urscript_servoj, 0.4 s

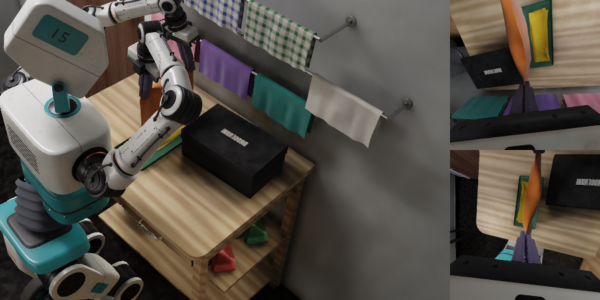R joints 144 21 -104 98 143 -81 64, 343 -6 308, 1 18 -98, 13 -98 -18, 3. L joints 113 10 -77 62 98 -101 -118, 548 22 306, 21 -15 -97, -9 98 -17, 3. Torso joints 279. Base. Camera -470 -1209 1480, 50 51 -70, 75 -65 7
servoj([2.5081, 0.3619, -1.8211, 1.7074, 2.4876, -1.4167, 1.1121]) # right
rq_move(249) # right
servoj([1.9684, 0.1822, -1.3473, 1.0885, 1.7093, -1.7608, -2.0642]) # left
rq_move(250) # left
set_torso([0.279])
set_base([0.000, 0.000, 0.0000])

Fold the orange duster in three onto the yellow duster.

servoj([2.5079, 0.3656, -1.8302, 1.7202, 2.4836, -1.4153, 1.1200]) # right
rq_move(245) # right
servoj([1.9773, 0.1634, -1.3825, 1.0689, 1.7269, -1.7514, -2.0699]) # left
rq_move(255) # left
set_torso([0.280])
set_base([0.000, 0.000, 0.0001])
